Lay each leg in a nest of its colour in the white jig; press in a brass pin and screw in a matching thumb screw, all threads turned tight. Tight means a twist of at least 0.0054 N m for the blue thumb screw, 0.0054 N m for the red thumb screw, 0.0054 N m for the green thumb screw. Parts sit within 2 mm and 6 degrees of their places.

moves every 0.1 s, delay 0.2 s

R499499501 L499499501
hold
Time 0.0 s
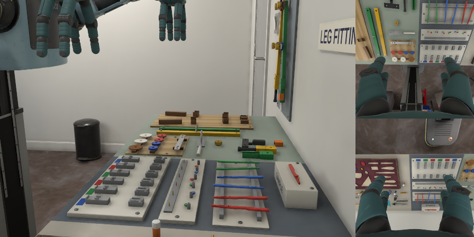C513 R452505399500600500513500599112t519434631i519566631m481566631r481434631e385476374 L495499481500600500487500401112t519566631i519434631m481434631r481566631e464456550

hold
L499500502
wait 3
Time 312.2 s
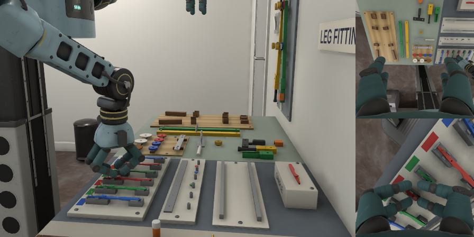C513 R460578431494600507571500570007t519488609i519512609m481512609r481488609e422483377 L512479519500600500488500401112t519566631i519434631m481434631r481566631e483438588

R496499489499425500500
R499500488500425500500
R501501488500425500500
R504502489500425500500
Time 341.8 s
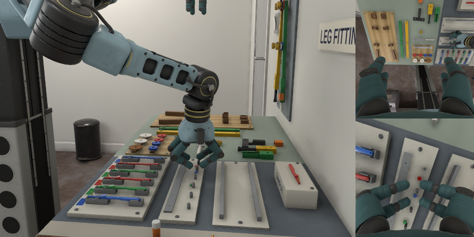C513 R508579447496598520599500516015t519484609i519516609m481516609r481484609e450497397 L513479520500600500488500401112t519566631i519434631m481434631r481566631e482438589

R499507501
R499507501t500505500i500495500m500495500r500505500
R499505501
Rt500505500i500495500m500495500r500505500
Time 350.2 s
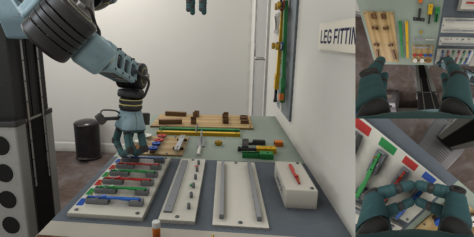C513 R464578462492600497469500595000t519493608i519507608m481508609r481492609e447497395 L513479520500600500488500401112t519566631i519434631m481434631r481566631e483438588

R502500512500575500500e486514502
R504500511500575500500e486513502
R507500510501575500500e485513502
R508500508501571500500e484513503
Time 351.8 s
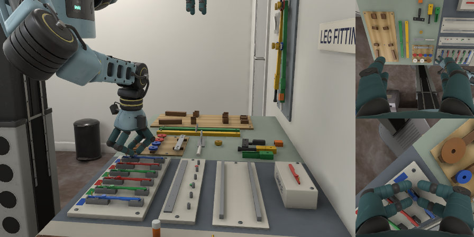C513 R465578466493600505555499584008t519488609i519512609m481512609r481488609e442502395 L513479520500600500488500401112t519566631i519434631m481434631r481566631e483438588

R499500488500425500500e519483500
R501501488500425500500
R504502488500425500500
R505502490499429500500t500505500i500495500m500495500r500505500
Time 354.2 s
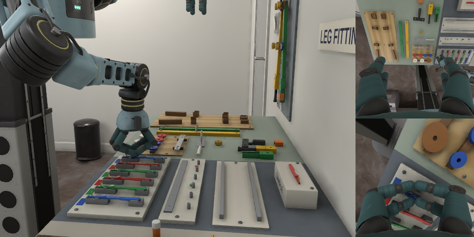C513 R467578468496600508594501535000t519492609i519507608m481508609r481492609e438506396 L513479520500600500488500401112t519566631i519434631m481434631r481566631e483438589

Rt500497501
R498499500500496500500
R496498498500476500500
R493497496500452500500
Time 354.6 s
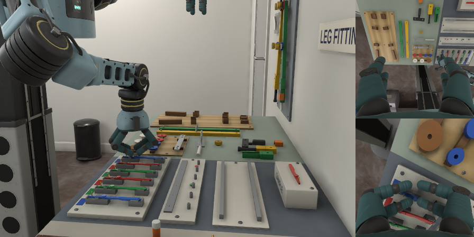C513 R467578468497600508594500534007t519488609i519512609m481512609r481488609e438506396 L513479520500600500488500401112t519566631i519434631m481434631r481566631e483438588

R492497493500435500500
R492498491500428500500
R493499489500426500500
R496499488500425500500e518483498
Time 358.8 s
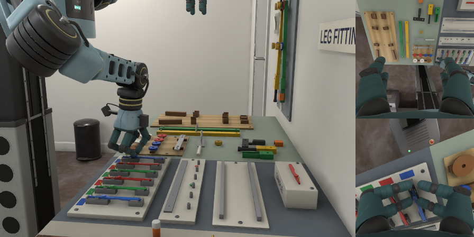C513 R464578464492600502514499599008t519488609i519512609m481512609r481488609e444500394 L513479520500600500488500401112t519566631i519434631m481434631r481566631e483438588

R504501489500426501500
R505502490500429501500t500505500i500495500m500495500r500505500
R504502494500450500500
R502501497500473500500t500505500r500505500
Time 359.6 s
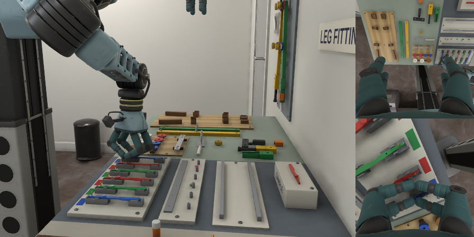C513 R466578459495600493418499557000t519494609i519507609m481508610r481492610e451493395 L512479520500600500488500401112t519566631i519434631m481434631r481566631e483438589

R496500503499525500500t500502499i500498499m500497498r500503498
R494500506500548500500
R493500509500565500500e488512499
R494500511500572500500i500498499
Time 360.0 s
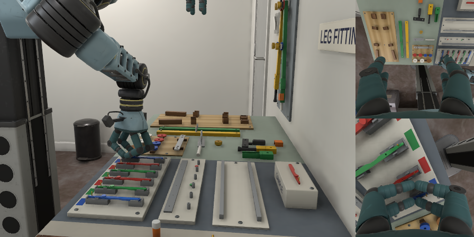C513 R465578459494600493427500568000t519494608i519507608m481508609r481492609e449495395 L513479520500600500488500401112t519566631i519434631m481434631r481566631e483438589

R497500512500574500500
R499500513500575500500
R502500512500575500500
R504500511500575500500
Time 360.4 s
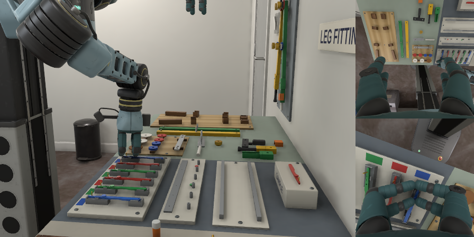C513 R464578463491600500501500600000t519494608i519507609m481508609r481492609e444500395 L513479520500600500488500401112t519566631i519434631m481434631r481566631e483438589

R506500509500575500500e485513502
R508500507500571499500
R506500505500550499500t500499500i500500499m500499499r500501499
R503500502500527500500t500496500i500503500m500502499r500498499
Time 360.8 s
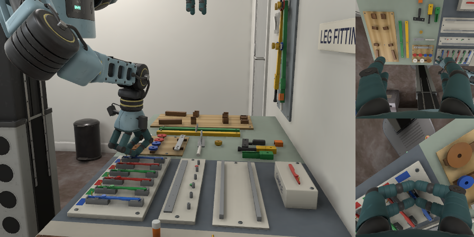C513 R466578467495600507584501554000t519494608i519507609m481508609r481492609e439505396 L513479520500600500488500401112t519566631i519434631m481434631r481566631e483438588

R500500501t500494501i500505501m500504500r500496500
hold
Rr500497501
R498499500500496499500
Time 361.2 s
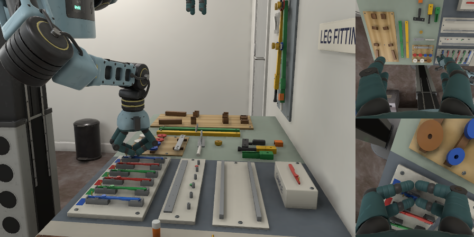C513 R467579468496600508594501533004t519489609i519510609m481510609r481490609e438506396 L513479520500600500488500401112t519566631i519434631m481434631r481566631e483438588

R495498498500475499500i500501500r500499500
R493497496500452500500
R491497493500435500500
R492498491500428500500
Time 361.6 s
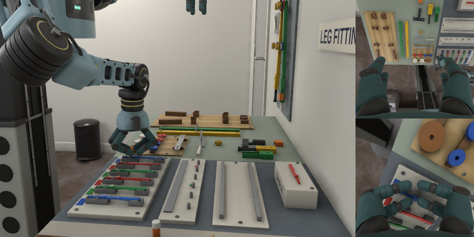C513 R466578467495600507584500554008t519488609i519512609m481512609r481488609e439505395 L512479520500600500488500401112t519566631i519434631m481434631r481566631e483438588

R494499489500426500500e518483497
R496499488500425501500
R499500488500425501500
R501501488499425501500
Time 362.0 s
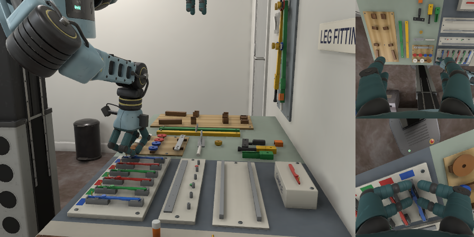C513 R464578464492600502525500597008t519488609i519512609m481512609r481488609e444500394 L513479520500600500488500401112t519566631i519434631m481434631r481566631e483438588

R504502489499425500500
R505502490500429500500
R504501494500450500500
R502500497500473500500
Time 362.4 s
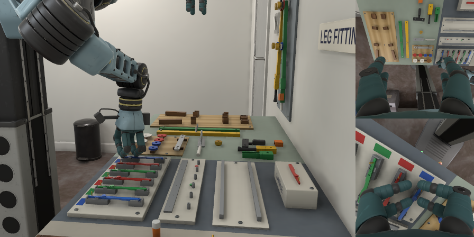C513 R465578460493600495441500581008t519488609i519512609m481512609r481488609e449495395 L513479520500600500488500401112t519566631i519434631m481434631r481566631e483438588

hold
hold
hold
hold
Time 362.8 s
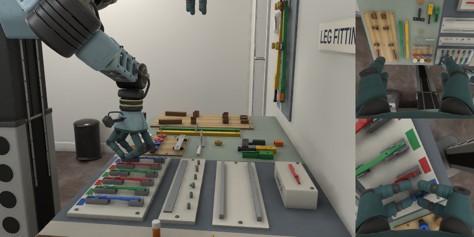C513 R466578459495600493418500557008t519488609i519512609m481512609r481488609e451494395 L513479520500600500488500401112t519566631i519434631m481434631r481566631e483438589

Rt500505500i500495500m500495500r500505500
hold
Rt500505500i500495500m500495500r500505500
R499500500500505500500t500505500i500495500m500495500r500505500
R497500503500525500500t500501499i500498499m500498499r500502499e498503500
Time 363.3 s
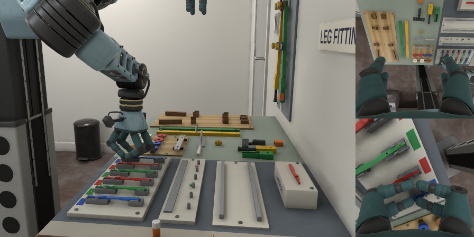C513 R466578459495600493418500557000t519493609i519508609m481508609r481492609e451494395 L513479520500600500488500401112t519566631i519434631m481434631r481566631e483438589

R494500506500548500500i500498498m500498498r500502498
R494501509500565500500t500500498
R495500511500572500500
R497500512500574500500
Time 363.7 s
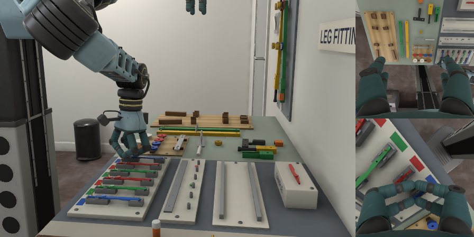C513 R465578461492600496450500586000t519493609i519507609m481508609r481492609e449496395 L513479520500600500488500401112t519566631i519434631m481434631r481566631e483438588

R499500512500575500500
R502500511500575500500
R504500511500575500500e485513502
R506500509500575500500e486512503
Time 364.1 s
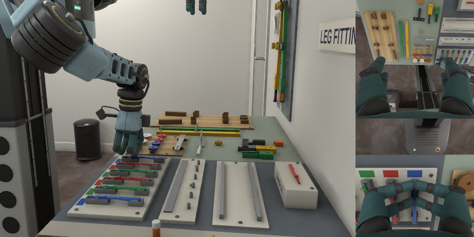C513 R464578465492600504544500590000t519493608i519506608m481508609r481492609e443502395 L512479520500600500488500401112t519566631i519434631m481434631r481566631e483438588

R508500508500571500500i500499499
R506500505500550500500t500499500i500501500m500499499r500501499
R503500502501527499500t500497500i500503500m500502499r500498499
Rt500495500i500505500m500504500r500496500
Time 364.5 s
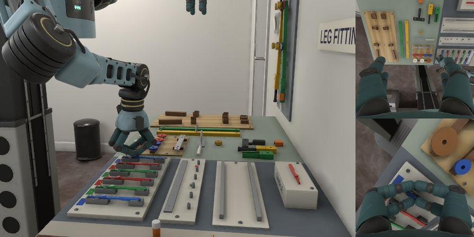C513 R467579468496600507591501541000t519493608i519507609m481508609r481492609e438506396 L513479520500600500488500401112t519566631i519434631m481434631r481566631e483438588

hold
R499499500500500500500t500497501
R498499500500496500500
R495498498500475500500
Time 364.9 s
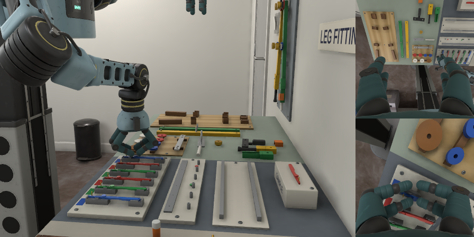C513 R467579468497600509594500533007t519488609i519511609m481511609r481489609e437506396 L513479520500600500488500401112t519566631i519434631m481434631r481566631e483438588

R492498496500452500500
R491497493500435500500
R492498491499428500500
R494498489499426500500e519484498
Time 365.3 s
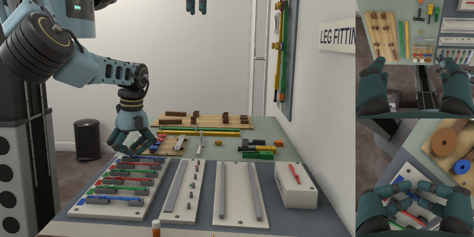C513 R465578467494600507571500570008t519488609i519512609m481512609r481488609e440504395 L513479520500600500488500401112t519566631i519434631m481434631r481566631e483438588

R496499489500425500500e519483499
R499500488500425500500e519483500
R501501488500425501500
R504502489499426500500
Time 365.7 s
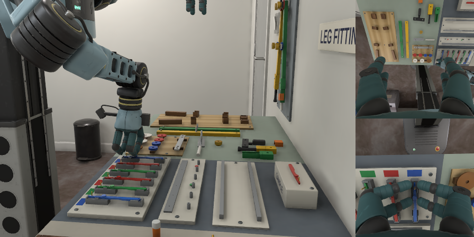C513 R464578463492600500492500600008t519488609i519512609m481512609r481488609e446498394 L513479520500600500488500401112t519566631i519434631m481434631r481566631e483438588

R505502490499430500500t500505500i500495501m500495500r500505500
R504501494499450500500
R502500497499473500500t500505500m500495500r500505500
R500500499500490500500t500505500i500495500m500495500r500505500
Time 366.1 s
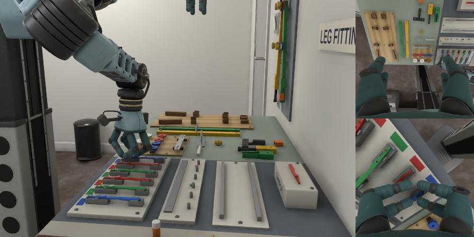C513 R466578459495600493423500564002t519491609i519509609m481509609r481491609e450494395 L513479520500600500488500401112t519566631i519434631m481434631r481566631e483438588

Rt500501499i500498499m500498499r500502499
Ri500498498m500498498r500502498
R498501500500504500500t500500498
R496500503500525500500
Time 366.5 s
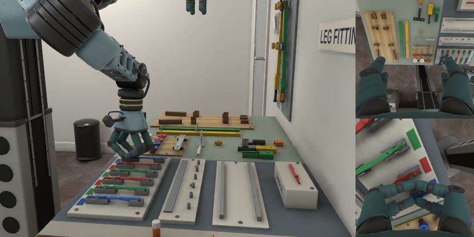C513 R466578459495600493418500557000t519493609i519506609m481508609r481492609e451493395 L513479520500600500488500401112t519566631i519434631m481434631r481566631e483438589

R494500506500548500500
R493500509500565500500
R494500511500572500500e487514500
R497500512500574500500
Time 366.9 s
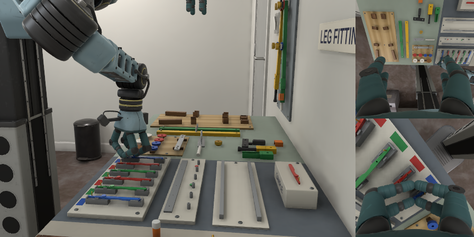C513 R465578460493600496450500586000t519493608i519506609m481508609r481492609e448496395 L513479520500600500488500401112t519566631i519434631m481434631r481566631e483438589

R499500512500575500500
R502500512500575500500
R504500511501575500500
R507500509501575500500
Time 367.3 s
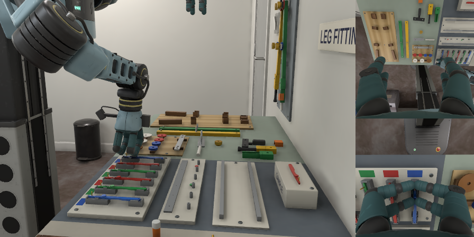C513 R464578465492600503544501590000t519493608i519506609m481508609r481492609e443501395 L513479520500600500488500401112t519566631i519434631m481434631r481566631e483438588

R507500507501571500500e485512503
R506500505500551500500t500499500i500501499m500499499r500501499
Rt500497501i500504500m500502500r500498500
Rt500495500i500505500m500504500r500496500
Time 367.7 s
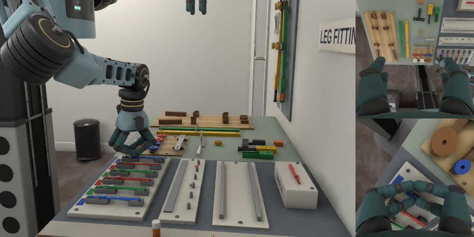C513 R467578468496600508591501541000t519493608i519507609m481508609r481492609e438506396 L513479520500600500488500401112t519566631i519434631m481434631r481566631e483438588

Rt500496500r500496500
Rt500498500
R498499500500496499500
R495498498500476499500
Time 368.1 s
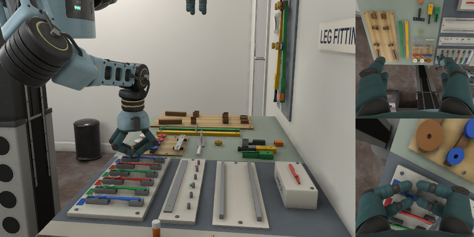C513 R467579468497600508594500533007t519488609i519511609m481512609r481488609e437506396 L513479520500600500488500401112t519566631i519434631m481434631r481566631e483438588

R492497496500452500500
R491497493500435500500
R492498491500428500500
R494499489500426500500
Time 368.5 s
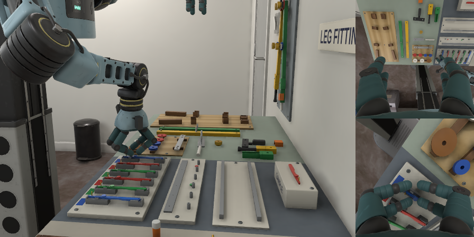C513 R465578467494600506571500570007t519488609i519511609m481512609r481488609e440504395 L512479520500600500488500401112t519566631i519434631m481434631r481566631e483438588

R496499488499425500500e519483499
R499500488499425500500
R501501488499425501500
R504502489499425501500
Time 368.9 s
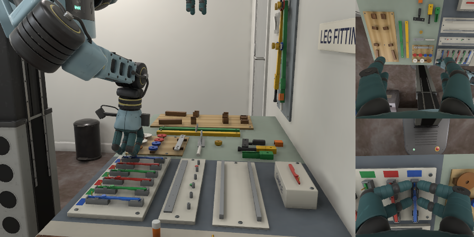C513 R464578462492600499481500598007t519488609i519511609m481512609r481488609e445498394 L513479520500600500488500401112t519566631i519434631m481434631r481566631e483438588

R505502490499429500500
R504501493500450500500
R502500497500473500500
hold
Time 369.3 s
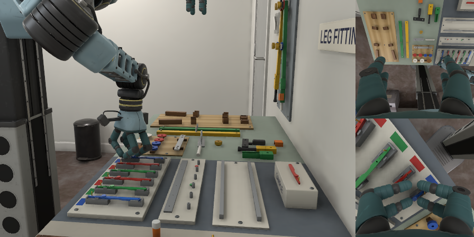C513 R466579459495600493423500564007t519488609i519511609m481512609r481488609e450494395 L513479520500600500488500401112t519566631i519434631m481434631r481566631e483438588

hold
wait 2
Rt500505500i500495500m500495500r500505500
hold
Rt500505500m500495500r500505500
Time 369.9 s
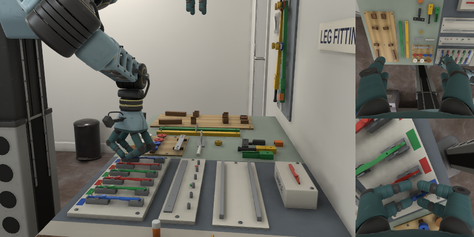C513 R466578459495600493418500557007t519488609i519511609m481512609r481488609e451494395 L513479520500600500488500401112t519566631i519434631m481434631r481566631e483438589

R499500500500504500500t500504500i500495500m500495500r500505500
R497500503500525500500t500501499i500498499m500498499r500502499
R494500506500548500500m500498498r500502498e492509500
R494501509500565500500i500499498e488513500
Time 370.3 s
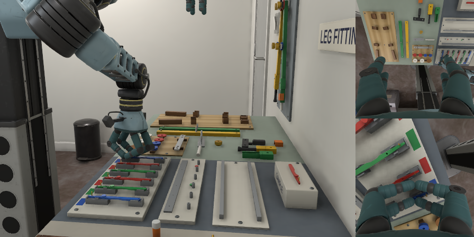C513 R466578459495600493422500563000t519494609i519507609m481508610r481492610e450494395 L512479520500600500488500401112t519566631i519434631m481434631r481566631e483438589

R494500511500572500500e486514500
R497500512500574500500e485515500
R499500512500575500500e484515501
R502500512500575500500e484515501
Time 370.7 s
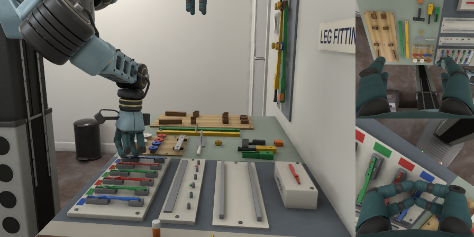C513 R464578462492600498480500598000t519493608i519507608m481508609r481492609e446499395 L513479520500600500488500401112t519566631i519434631m481434631r481566631e483438588

R504500511500575500500e484514502
R506500509500575500500
R507500507500571500500
R506500505500551499500t500499500i500501500m500499499r500501499
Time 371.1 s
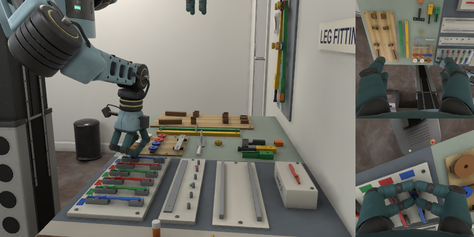C513 R465579466493600505563501578000t519493608i519507608m481508609r481492609e440504395 L513479520500600500488500401112t519566631i519434631m481434631r481566631e483438588

Rt500497501i500503501m500502500r500498500
Rt500495501i500505501m500504500r500496500
hold
hold
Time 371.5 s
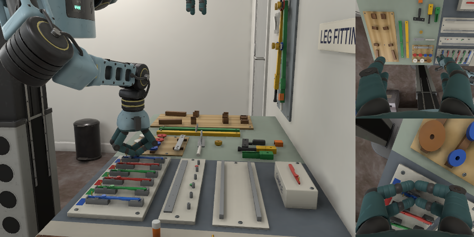C513 R467579468497600508594501534001t519491609i519508609m481508609r481492609e437506396 L513479520500600500488500401112t519566631i519434631m481434631r481566631e483438589

R498499500501496500500
R495498498501476500500
R492497496500452500500
R491497493500435500500
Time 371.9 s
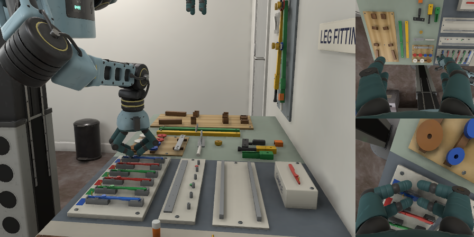C513 R467579468497600508593500536007t519488610i519512609m481512609r481488609e437506396 L513479520500600500488500401112t519566631i519434631m481434631r481566631e483438589

R492498491500428500500
R494499489500426500500e519483498
R496499488499425500500
R499500487499425500500
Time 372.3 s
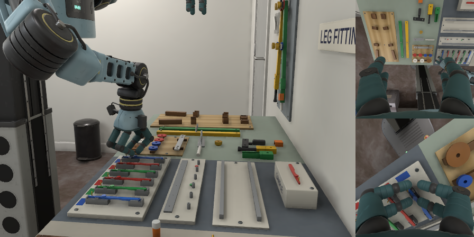C513 R464578465493600504546500589008t519488610i519512609m481512609r481488609e442501395 L513479520500600500488500401112t519566631i519434631m481434631r481566631e483438588

R501501488499425501500
R504502489499425501500
R505502491500429501500t500505500i500495500m500495500r500505500
R504501494500450500500
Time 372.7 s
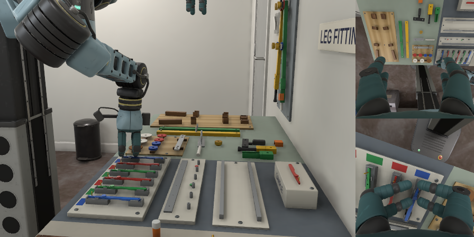C513 R464578461492600497460500592008t519488610i519512609m481512609r481488609e448496395 L513479520500600500488500401112t519566631i519434631m481434631r481566631e483438589

R502500497500473500500t500505500i500495500m500495500r500505500
Rt500505500i500495500m500495500r500505500
Rt500502498i500498498m500498498r500502498
Rt500501498i500498498
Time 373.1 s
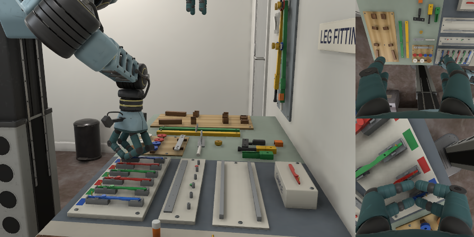C513 R466578459495600493418500558000t519493610i519507610m481508609r481492609e451494395 L513479520500600500488500401112t519566631i519434631m481434631r481566631e483438589

R499501500500505500500
R496500503500525500500
R494500506500548500500e492509500
R493499509500565500500e489512500
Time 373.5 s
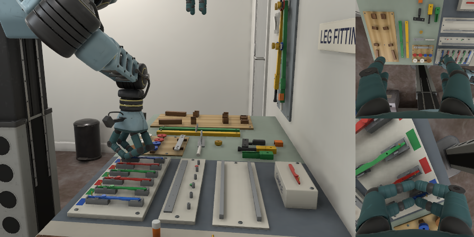C513 R466579459495600493420500559000t519493609i519507609m481508609r481492609e450494395 L513479520500600500488500401112t519566631i519434631m481434631r481566631e483438589

R494500511500572500500e487514500
R496500512500574500500e485515500
R499500512500575500500e484515501
R502500512500575500500
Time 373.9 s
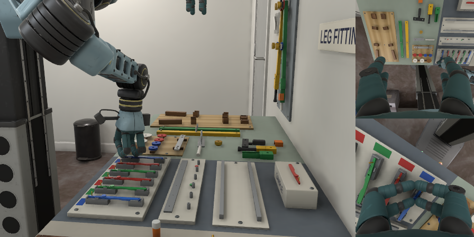C513 R464579462491600498480500598000t519493609i519507609m481508609r481492609e446499395 L513479520500600500488500401112t519566631i519434631m481434631r481566631e483438589

R504500511500575500500
R507500509500575500500
R508500507500571500500
R506500505500550499500t500499500i500500499m500499499r500501499
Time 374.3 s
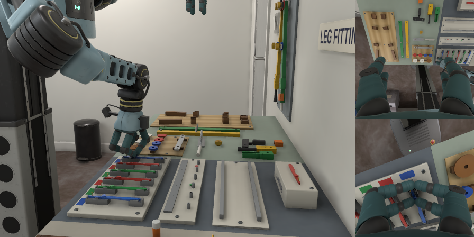C513 R465579467493600506571501571000t519493609i519507609m481508609r481492609e440504395 L513479520500600500488500401112t519566631i519434631m481434631r481566631e483438588

R502500503500527499500t500497500i500503500m500502500r500498500
R500499501t500495500i500505500m500504500r500496500
Rm500504501r500496501
hold
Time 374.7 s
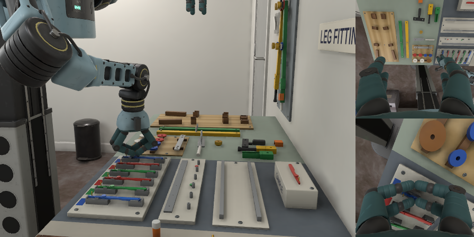C513 R467579468497600508594501534000t519492609i519508609m481509608r481492608e437507396 L513479520500600500488500401112t519566631i519434631m481434631r481566631e483438588

R498500500500496500500
R495499498500475500500r500499500
R492498496500452500500i500501500e514488496
R492497493500435500500
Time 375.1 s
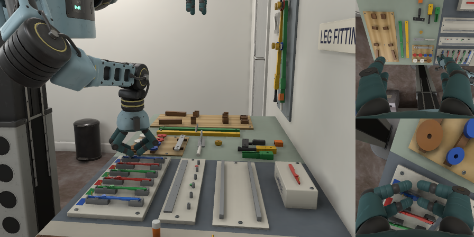C513 R467579468497600508593500536007t519488609i519511609m481512609r481488609e437506396 L513479520500600500488500401112t519566631i519434631m481434631r481566631e483438588

R492497491500428500500
R494498489500426501500
R496499488500425501500
R499500487500425500500
